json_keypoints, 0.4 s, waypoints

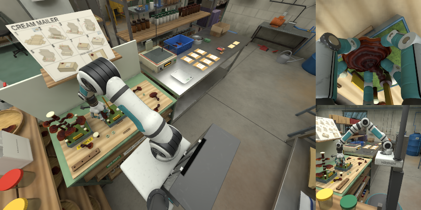R 621 107 104, -1 2 -100, -7 -100 -2, 51, tips 0 -35 147, 41 -11 148, 19 24 146, -20 28 147, -47 -16 146. Base. Camera -8 133 856, 39 -44 -81, -74 -67 0
{"arm": {"points": [622.6, 104.7, 224.4, 623.8, 142.4, 105.0, 619.1, 71.3, 103.8], "thumb": [0.0, -35.4, 147.0], "index": [41.3, -11.1, 147.6], "middle": [18.9, 24.3, 145.6], "ring": [-20.3, 28.1, 146.7], "little": [-47.1, -15.6, 146.4]}, "base": [0.0, 0.0, 0.000]}

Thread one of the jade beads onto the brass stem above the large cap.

{"arm": {"points": [622.6, 104.7, 224.8, 624.7, 154.2, 105.6, 618.5, 59.6, 104.0], "thumb": [0.0, -48.2, 147.1], "index": [49.0, -15.2, 146.6], "middle": [27.5, 37.2, 146.6], "ring": [-28.0, 38.8, 146.8], "little": [-57.3, -19.1, 146.4]}}
